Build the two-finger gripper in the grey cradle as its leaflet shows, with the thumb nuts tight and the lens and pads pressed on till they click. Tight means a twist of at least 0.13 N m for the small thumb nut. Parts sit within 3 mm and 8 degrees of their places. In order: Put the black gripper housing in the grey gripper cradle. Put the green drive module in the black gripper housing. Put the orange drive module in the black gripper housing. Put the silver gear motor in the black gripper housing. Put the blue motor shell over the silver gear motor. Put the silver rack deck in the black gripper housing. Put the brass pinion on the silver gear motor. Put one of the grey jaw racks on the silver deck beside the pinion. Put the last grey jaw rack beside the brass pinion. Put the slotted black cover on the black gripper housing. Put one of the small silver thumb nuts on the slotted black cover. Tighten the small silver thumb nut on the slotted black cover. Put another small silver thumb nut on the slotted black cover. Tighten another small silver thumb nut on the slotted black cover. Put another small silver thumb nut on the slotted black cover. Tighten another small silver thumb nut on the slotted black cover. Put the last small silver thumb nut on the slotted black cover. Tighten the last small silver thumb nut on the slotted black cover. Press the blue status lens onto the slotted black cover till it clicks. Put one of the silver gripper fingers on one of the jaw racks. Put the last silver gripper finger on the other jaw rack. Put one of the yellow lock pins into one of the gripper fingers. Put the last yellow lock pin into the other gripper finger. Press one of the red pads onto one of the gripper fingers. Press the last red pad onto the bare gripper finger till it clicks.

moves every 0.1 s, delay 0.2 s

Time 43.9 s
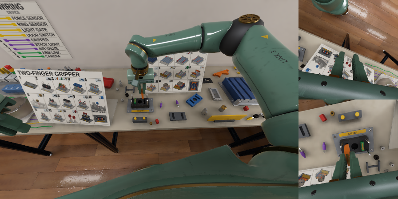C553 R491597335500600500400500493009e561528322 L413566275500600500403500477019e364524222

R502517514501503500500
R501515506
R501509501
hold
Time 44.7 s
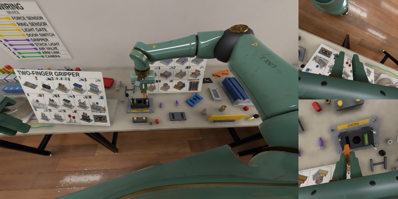C553 R492606343500600500400500496009e560533323 L413566275500600500403500477019e364524222

R499518497
R499517497
R500515497
R500509498
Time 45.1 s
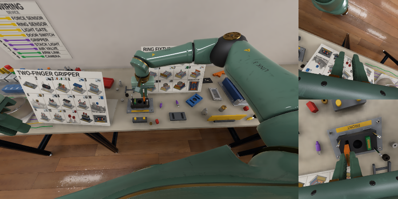C553 R492614341500600500400500497009e559537323 L413566275500600500403500477019e364524222

hold
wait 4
R501499500
hold
hold
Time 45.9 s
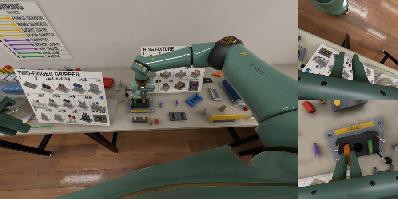C553 R492617341500600500400500497009e559540323 L413566275500600500403500477019e364524222

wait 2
R500501500
R500502500
R500503499
R501504499
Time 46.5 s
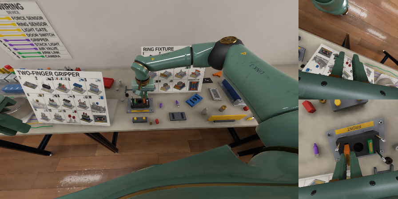C553 R492617341500600500400500497009e559540323 L413566275500600500403500477019e364524222

R501504500
R500505500
R500505500
R500505500
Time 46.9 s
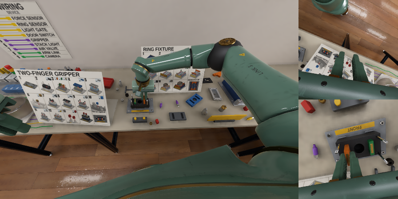C553 R492619341500600500400500497009e559541323 L413566275500600500403500477019e364524222

R500505500
R500505500
R500505500
R500504500
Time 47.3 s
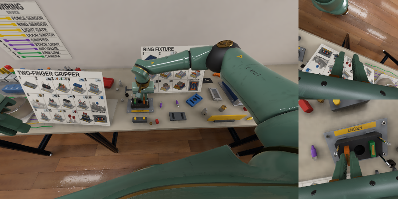C553 R492622341500600500400500497009e558543323 L413566275500600500403500477019e364524222

R500504500
R500505500
R500506500
R500505500
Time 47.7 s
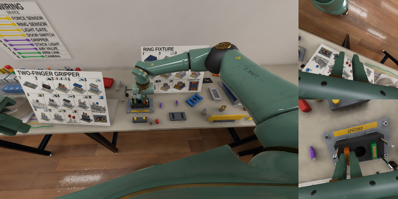C553 R492624341500600500400500497009e558544323 L413566275500600500403500477019e364524222

R500504500
R500505500
hold
hold
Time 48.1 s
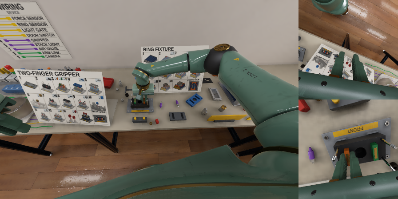C553 R492625341500600500400500497009e557545323 L413566275500600500403500477019e364524223

R500500501
hold
hold
hold
R500500500
